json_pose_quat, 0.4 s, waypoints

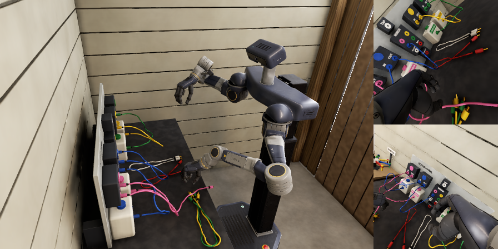R 425 -140 406, 17 22 -96, 95 23 22, 24, tips 15 27 124, 24 66 126, 6 66 125, -10 40 66, -21 39 60. L 459 149 106, 17 10 -98, -78 62 -7, 23, tips 15 -28 124, 23 -66 126, 6 -66 125, -10 -40 66, -21 -39 59. Base. Camera 739 1098 1014, -22 -83 -51, -97 25 2
{"right": {"position": [0.425, -0.140, 0.406], "rotation": [0.000, -0.606, -0.783, -0.140], "gripper": 0.024, "thumb": [0.015, 0.027, 0.124], "index": [0.024, 0.066, 0.126], "middle": [0.006, 0.066, 0.125], "ring": [-0.010, 0.040, 0.066], "little": [-0.021, 0.039, 0.060]}, "left": {"position": [0.459, 0.149, 0.106], "rotation": [0.101, -0.433, 0.896, 0.007], "gripper": 0.023, "thumb": [0.015, -0.028, 0.124], "index": [0.023, -0.066, 0.126], "middle": [0.006, -0.066, 0.125], "ring": [-0.010, -0.040, 0.066], "little": [-0.021, -0.039, 0.059]}, "base": [0.000, 0.000, 0.000]}

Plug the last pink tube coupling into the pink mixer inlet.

{"right": {"rotation": [0.001, -0.606, -0.783, -0.140], "ring": [-0.010, 0.041, 0.066]}, "left": {"position": [0.359, 0.120, 0.038], "rotation": [0.167, -0.222, 0.961, -0.002], "index": [0.023, -0.065, 0.125]}}
